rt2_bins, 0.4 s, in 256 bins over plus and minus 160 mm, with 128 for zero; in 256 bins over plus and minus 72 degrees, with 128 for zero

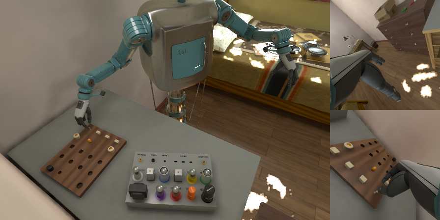R 73 -588 82, 1 0 -100, 64 -77 0, 7, tips 14 31 124, 15 63 127, 6 44 73. L 396 423 205, 0 0 -100, -100 0 0, 96, tips 15 12 123, 21 -106 124, 4 -106 125. Base. Camera 862 -517 816, -64 32 -70, 47 88 -3

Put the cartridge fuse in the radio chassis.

0 121 128 116 128 128 127 226 128 129 128 128 125 127 128 128 128 128 128 128 128 128 128 0 128 128 128 128 128 128 128 128 128 128 128 128
